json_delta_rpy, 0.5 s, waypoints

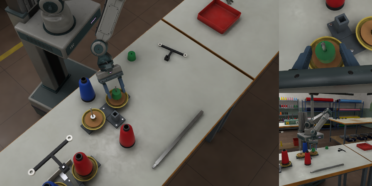R 495 -190 81, 54 -39 -75, -58 -82 0, 60. Base. Camera 911 -770 1264, -23 46 -86, 89 46 0

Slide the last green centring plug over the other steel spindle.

{"arm": {"position": {"x": -25.6, "y": 22.8, "z": 28.5}, "rotation": {"roll": 0.0, "pitch": 0.0, "yaw": 1.5}}}
